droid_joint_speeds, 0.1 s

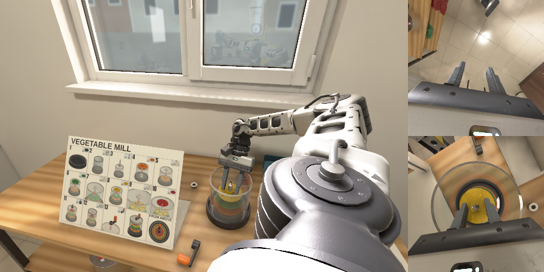R joints 90 102 -118 80 -60 76 -123, 228 -547 902, -1 44 -90, 100 1 0, 38. L joints 93 62 -69 121 104 -110 91, 350 251 1138, 0 0 -100, -50 87 0, 49. Torso joints 475. Base. Head -62 29. Camera 83 -80 1375, 41 -77 -49, -88 -47 0

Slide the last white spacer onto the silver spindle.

[0.01, 0.13, 0.27, 0.12, -0.14, 0.23, 0.14, 0.66, 0.00, 0.01, 0.00, 0.00, 0.00, 0.00, 0.00, 0.56, 0.000, 0.000, 0.000, 0.00, 0.00, 0.00]
